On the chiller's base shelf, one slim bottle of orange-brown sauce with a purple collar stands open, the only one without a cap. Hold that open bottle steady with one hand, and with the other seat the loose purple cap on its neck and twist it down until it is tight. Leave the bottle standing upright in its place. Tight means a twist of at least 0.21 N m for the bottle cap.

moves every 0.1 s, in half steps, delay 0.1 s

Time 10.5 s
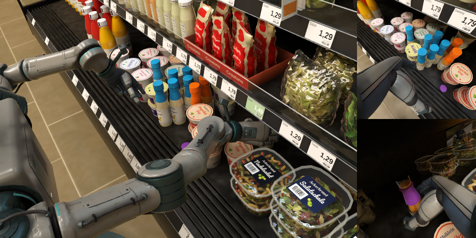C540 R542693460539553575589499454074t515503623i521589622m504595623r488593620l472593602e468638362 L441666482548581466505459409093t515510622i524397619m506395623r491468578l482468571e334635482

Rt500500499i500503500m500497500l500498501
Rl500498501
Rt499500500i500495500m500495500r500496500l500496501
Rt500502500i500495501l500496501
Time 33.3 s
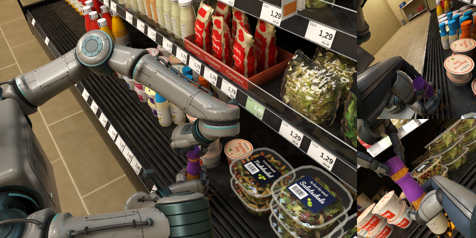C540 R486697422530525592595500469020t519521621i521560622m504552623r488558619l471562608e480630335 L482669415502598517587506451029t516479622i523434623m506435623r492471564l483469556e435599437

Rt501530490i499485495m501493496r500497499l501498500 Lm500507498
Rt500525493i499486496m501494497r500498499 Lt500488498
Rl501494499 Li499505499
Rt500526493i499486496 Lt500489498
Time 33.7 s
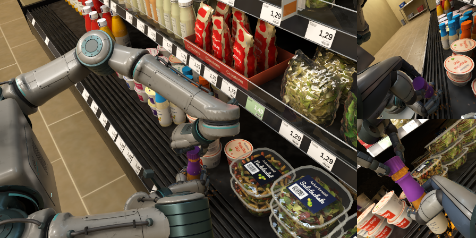C540 R486697422530525592595500469020t519521620i521562623m505552622r487557619l471563608e480630335 L482669415502598517587506451030t515479622i523434623m506435623r492471564l483469556e435599437

Rt500525493 Lt500491498i500504499
Rt500527492l501497500 Lt500492498m500506498
Rt500530491i500483495m500494497l501498500 Lt500491498
Rt500525494i500486496m500495498r500499500 Lt500490498
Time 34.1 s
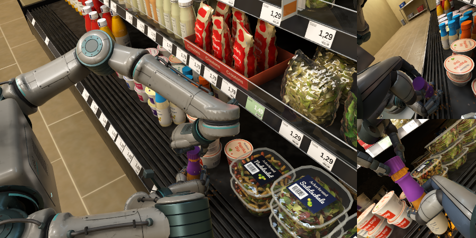C540 R486697422530525592595500469020t519521620i520561622m505551622r487557618l471562608e480630335 L482669415502598517587506451030t515480622i524435623m507435623r492471564l483469556e435599437

Rl501495499 Lt501487497i499504499m500507497
Li499505499
Rt500526493 Lt501486497
Rl501498500 Lt501485496
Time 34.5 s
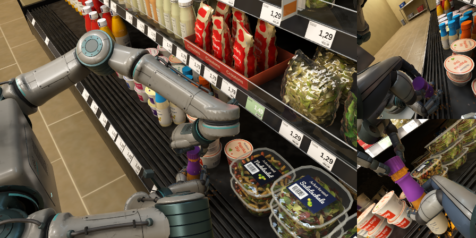C540 R486697422530525592595500469020t519521621i521561622m505551623r487557619l471562608e480630335 L482669415502598517587506451030t515480622i524435623m507435623r492471564l483469556e435599437

L500504500m499508497
L500508500
Rm500495497r501498499l501495499 L498510500i499506499
L498510500t501484496i499507499
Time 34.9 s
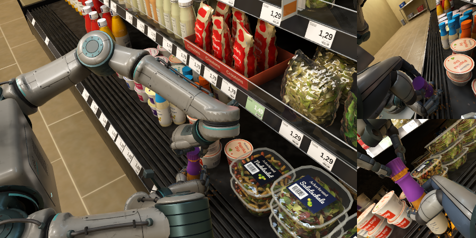C540 R486697422530525592595500469020t519521621i521561622m505551623r488557619l471563608e480630335 L482670416502598517587506451029t515479622i524434623m506435623r492471564l483469556e435600437

L498508502498518500500t501480494i498510498m500511496
Rt501529491i499484495m500494497l501497500 L500504502496542501500
Rt501532490i499482495l501498500 L499502504494564501500t501477493i498510497m500511496
Rt502535487i499481493m500493496l501497500 L499502504495576503500t502474492i498512497m499513495
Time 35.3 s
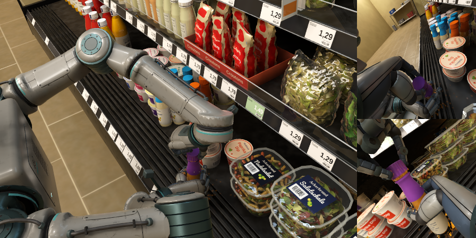C540 R486697422530525592595500469019t519521620i521560622m504551622r488557618l471563608e480630335 L482671416506599513570505429029t516479622i523435623m507435623r492471564l483469556e434597439

Rt502534488l501494499 L501504504495580503500t502471490i498513496
Rt502534488l501493499 L503504503493582504500m499514495
Ri499485495r500497499 L501504504492582502500t501473491m500513495e471486555
Ri499487496l502496499 L501504504492582502500t500474491i499512497
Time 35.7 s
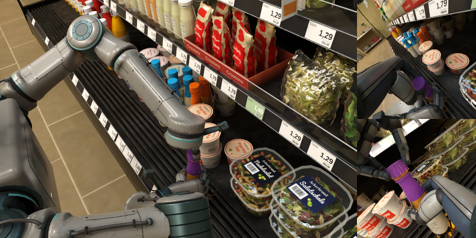C540 R486697422530525592595499469016t519523620i521557621m503551622r488557618l471562608e480630335 L483671416510599503516502401028t517479622i523435623m506436622r492471564l483469556e428592448

L501504504493584504500
R502500500500500502500i500483494 L503504503493584504500t499476493i499511498m499511496
Ri500481493r500498500l502498500 L502504502492582502500t498479494i498510498m499510496
R500500500 L502506500492582502500t498481495i498509498m499509497
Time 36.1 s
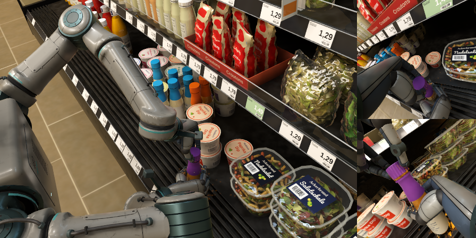C540 R486697422530526592595500469017t519523620i520558622m503551621r488557618l471563608e480630335 L484671416507599493454497411029t517479622i524434623m506436623r492471564l483469556e419591462

Ri500484495r500498499 L502506500493582504500t497482495e446526571
Ri501487496r500496499l502493499 L502506502493582504500t497483495i499508498m500508497
L502506500493582504500t498480494m500509497
Rt501533489i499479493m501493497r501497499 L502506498490584502500t499476493i499511498m500511496
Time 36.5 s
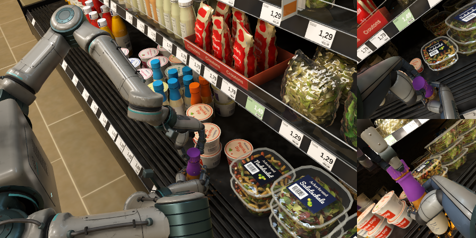C540 R486697422530526592595500469019t520522620i521562623m503551622r487556619l471563608e480630335 L484671416498599487411492455029t516478621i524434623m506435623r492471564l483469556e408597475

L502506498490584502500t500474492i498513497m499514495
Ri499480493r501496499l502496499 L502506500491582504500t500474491m499514494
Rr500497499 L502506500493572504500t500478494i498512497m499513495l501500500e480532523
L500504500494558501500t499482495i499510498m500511496
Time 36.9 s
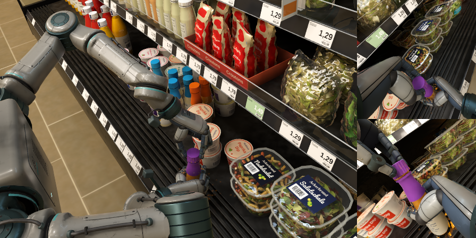C540 R486697422530525592595500469017t520522620i521558622m503551622r488556619l471562608e480630335 L485671415488598486401490514028t515478622i523434623m506435623r492471564l483469556e401603482

Rt500534488i499485495l502498500 L500504500496536501500
hold
hold
Rl501493499 Lt500483495i498509498m500510496r500500499
